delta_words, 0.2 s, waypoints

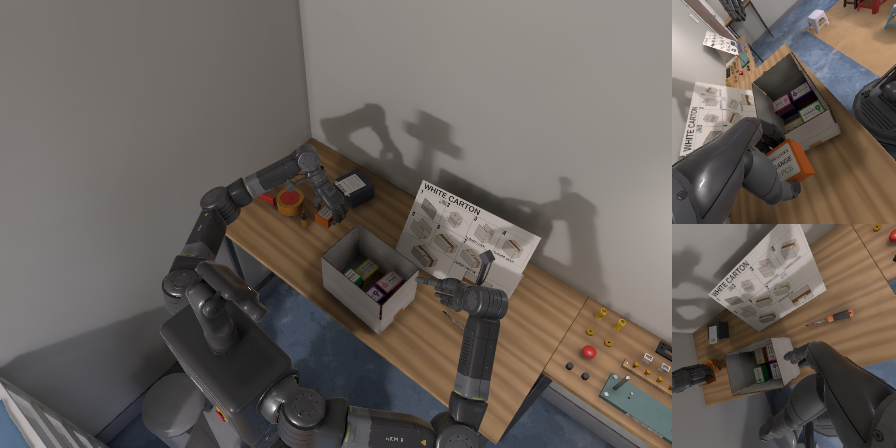R 210 1091 665, -78 38 49, 58 75 33, 96, tips 15 -12 123, 21 103 125, 4 106 125, -13 107 122, -28 105 102. L -69 1228 1010, -11 99 9, -78 -14 61, 50, tips 14 -11 124, 21 -76 125, 4 -77 126, -13 -77 121, -27 -75 109. Base. Camera 2273, -3 78 62, 100 3 0

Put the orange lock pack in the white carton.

R left 13 down 5 away 14 tipnear 3 cw 16 tipleft 35t500500500i500502500m500500500r500500500l500500500 L right 113 down 4 near 111 cw 5 close 14t501481498i500509498m500506499r500502499l500501500 B500500500
